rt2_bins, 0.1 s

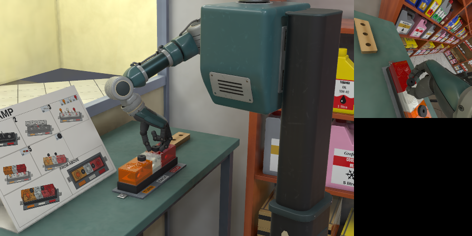R 437 -90 89, -1 0 -100, -63 -78 1, 22, tips 15 29 125, 24 66 126, 6 65 126, -10 40 66, -21 39 60. Base. Camera -527 954 636, 61 -73 -30, -77 -64 0

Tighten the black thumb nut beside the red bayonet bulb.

0 129 127 128 127 128 119 242 129 135 126 127 125 127 128 125 127 128 128 126 129 128 126 128 128 128
